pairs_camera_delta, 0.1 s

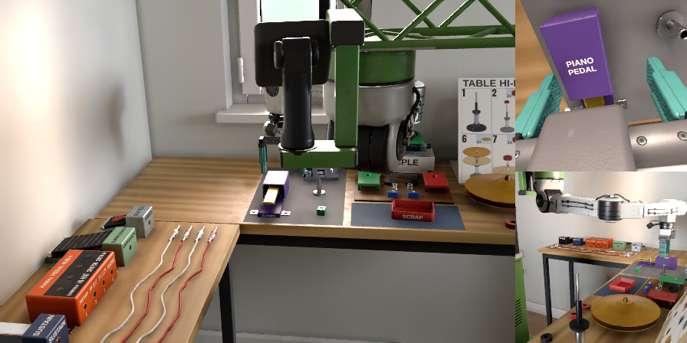R 68 -8 1588, 4 94 35, 99 2 -17, 94. Base. Camera 633, -4 -94 -35

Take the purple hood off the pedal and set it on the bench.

position x=-10 y=+6 z=+7 rotation rx=+0.0 ry=-0.1 rz=+0.0 grip=-19 | base forward=+0 left=+0 turn_left=+0.0
